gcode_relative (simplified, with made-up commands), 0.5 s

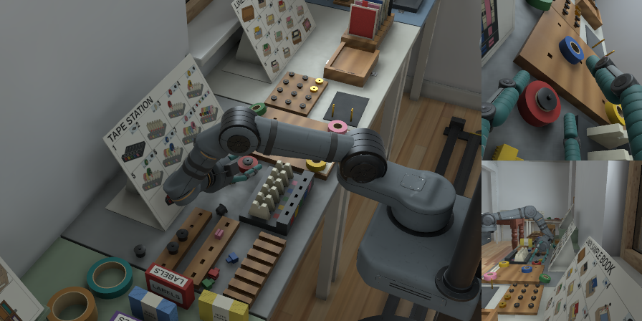R 564 -123 50, -16 -93 -32, -5 -31 95, 80. Base. Camera -16 1084 1232, 33 -67 -67, -90 -44 -1

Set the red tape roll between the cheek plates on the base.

G91 G1 X0.2 Y1.0 Z-12.9
